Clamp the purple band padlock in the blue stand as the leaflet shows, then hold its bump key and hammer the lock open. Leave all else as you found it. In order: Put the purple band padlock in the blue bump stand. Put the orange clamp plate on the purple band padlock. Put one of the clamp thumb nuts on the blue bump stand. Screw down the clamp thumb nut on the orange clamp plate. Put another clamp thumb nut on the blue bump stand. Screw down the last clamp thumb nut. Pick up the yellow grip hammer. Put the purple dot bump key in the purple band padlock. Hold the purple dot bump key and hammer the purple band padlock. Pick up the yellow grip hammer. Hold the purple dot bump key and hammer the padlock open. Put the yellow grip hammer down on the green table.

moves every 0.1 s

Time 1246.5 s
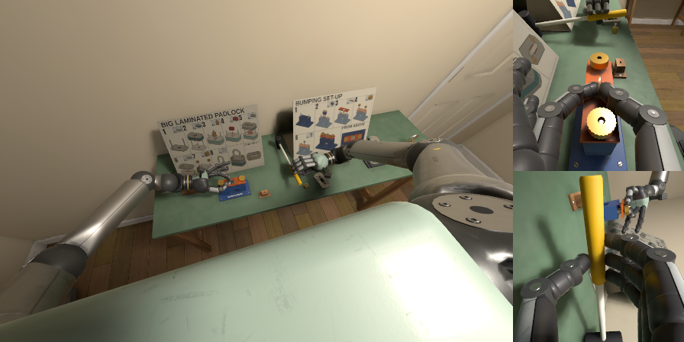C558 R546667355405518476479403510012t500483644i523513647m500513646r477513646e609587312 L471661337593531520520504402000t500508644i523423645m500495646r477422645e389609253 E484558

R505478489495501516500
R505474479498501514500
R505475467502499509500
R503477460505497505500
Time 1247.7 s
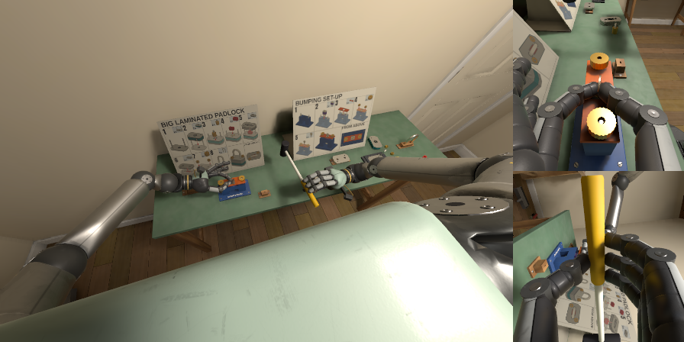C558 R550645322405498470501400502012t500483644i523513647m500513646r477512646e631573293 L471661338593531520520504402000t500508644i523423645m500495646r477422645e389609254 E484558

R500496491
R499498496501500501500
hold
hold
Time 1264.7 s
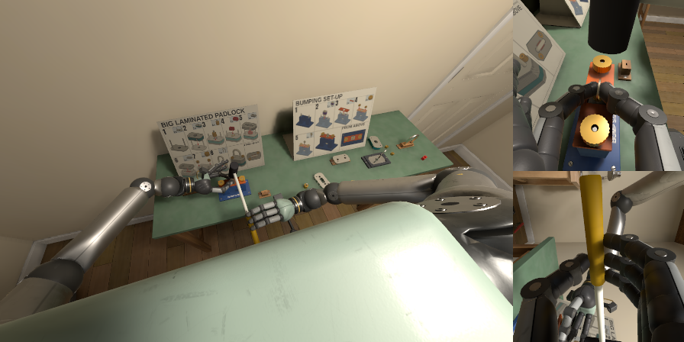C558 R497643290407496463507400493012t500482645i523513646m500512645r477512645e622590295 L473660337589534529530503405000t500508644i523416642m500495646r477416642e389612246 E484558

Li500507503
hold
L500499499500501500500
L500500499
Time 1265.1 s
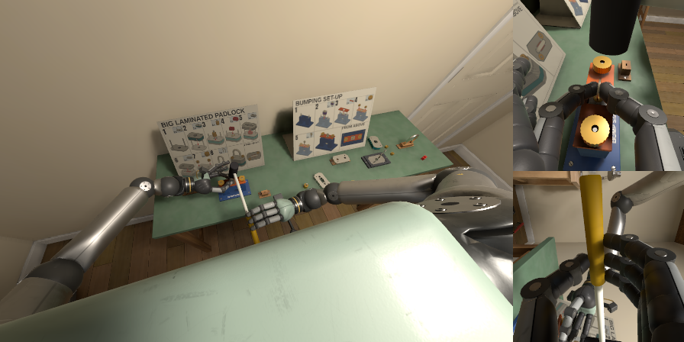C558 R497643290407496463507400493012t500482645i523513646m500512645r477512645e621590295 L473660338589534529530503405000t500508644i523423645m500495646r477421645e389611247 E484558

hold
hold
Lt500490495m500518491
Lt500501500m500501500
Lm500499500
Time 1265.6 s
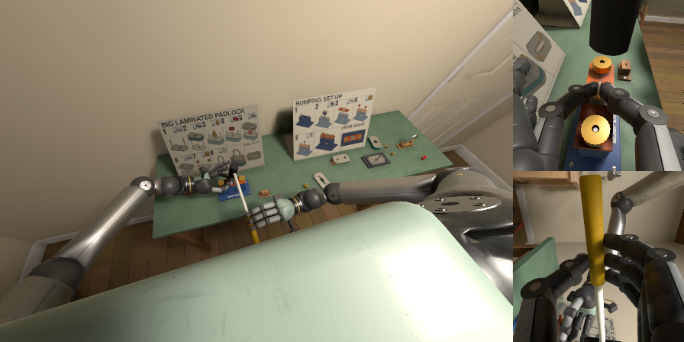C558 R497643290407496463507400493012t500482645i523513646m500512645r477512645e621590295 L473660338589534529530503405000t500509644i523423645m500494647r477421645e389611247 E484558

hold
Lt500500499m500500499
Lt500501500i500498499m500499500r500498499
Lt500505500i500497499m500495500r500497499
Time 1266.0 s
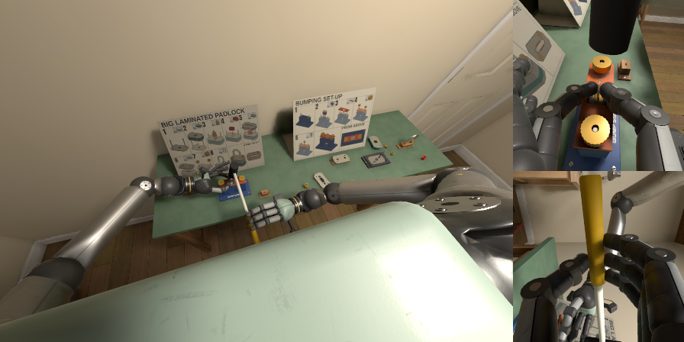C558 R497643290407496463507401493012t500482645i523513646m500512645r477512645e621590295 L473660338589534529530503405001t500511644i523422644m500492647r477420645e389611247 E484558

Lt500508500i500488494m500492499r500487493
Lt500506500i500486492m500494499r500484490
Lt500503500i500486492m500497500r500487490
L500499498501499500500t500500501i500488492r500492493
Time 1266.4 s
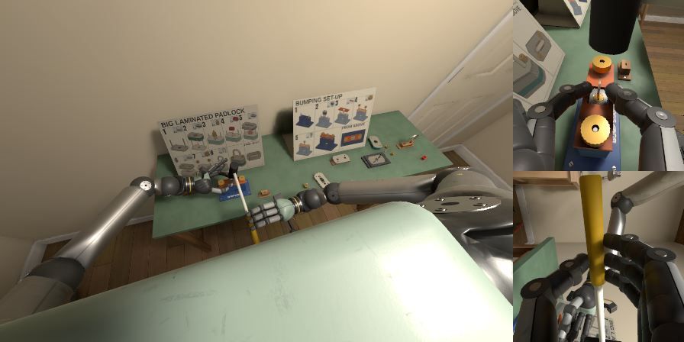C558 R497643290407496463507401493012t500482645i523513646m500512645r477512645e621590295 L473660338589534529530503405013t500517644i523406636m500486646r477406636e389611247 E484558

L500499498501497500500i500490493r500493494
L499499498500497500500i500493494
hold
L500499500500499500500r500494495
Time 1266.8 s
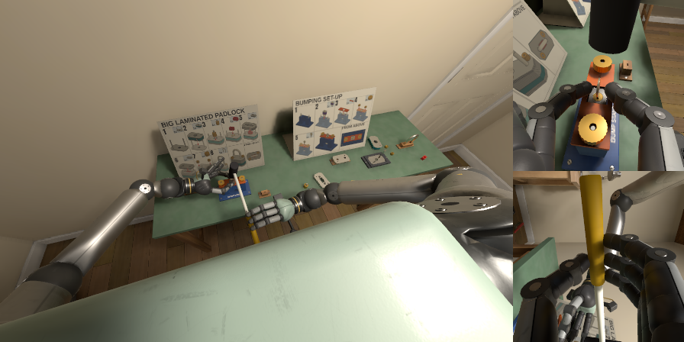C558 R497643290407496463507401493012t500482645i523513646m500512645r477512645e621590295 L473660337588534532533503406012t500516645i523398630m500486646r477402634e389612245 E484558

hold
L500499499
L499500498501500499500
L497501497502500497500r500499499
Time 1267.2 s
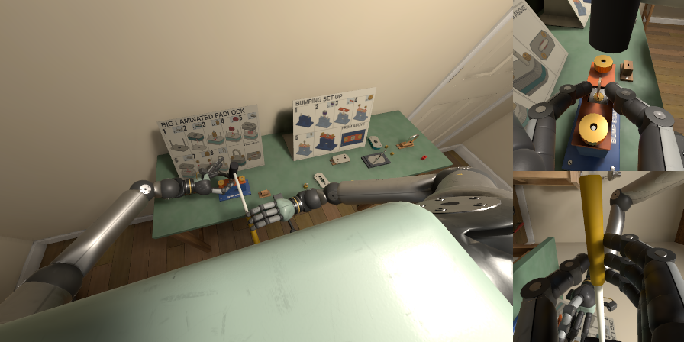C558 R497643290407496463507401493012t500482645i523513646m500512645r477512645e621590295 L473661337589533532533504406012t500516645i523398629m500486646r477398630e389612244 E484558

L496501498501500496500
hold
L500500499
Lr500498498
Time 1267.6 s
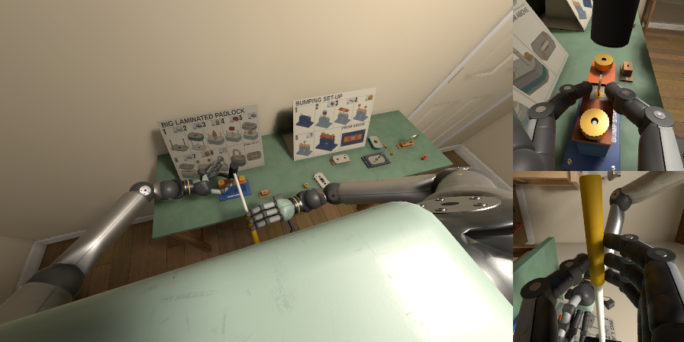C558 R497643290407496463507400493012t500482645i523513646m500512645r477512645e622590295 L472661337590530533533503406012t500516645i523398629m500486646r477399631e389613244 E484558

hold
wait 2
L499499498
hold
L500499499501500501500
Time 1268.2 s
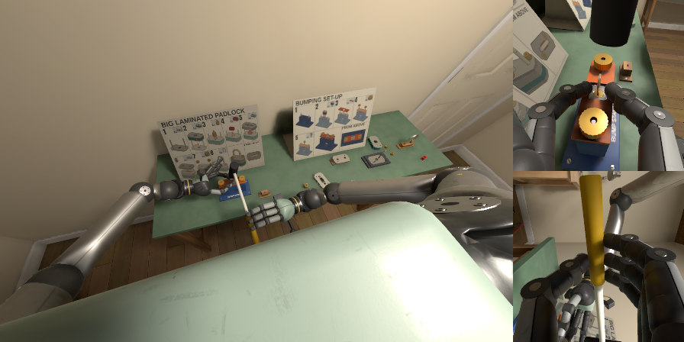C558 R497643290407496463507401493012t500482645i523513646m500512645r477512645e621590295 L472661337589530533533503406012t500516645i523398629m500486646r477399631e389613244 E484558

hold
L500500499500500500500
hold
Lt500497500m500501500r500498498
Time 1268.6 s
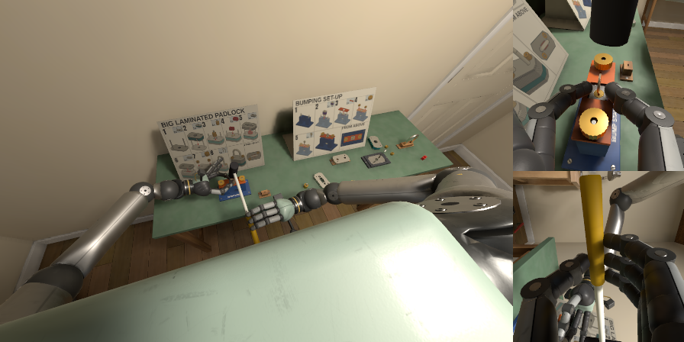C558 R497643290407496463507401493012t500482645i523513646m500512645r477512645e621590295 L472661337589531533533503406012t500516645i523398629m500486646r477399631e389613244 E484558

Lt500494500m500505500
hold
Lt500494500m500505500r500498498
Lt500494500m500505500
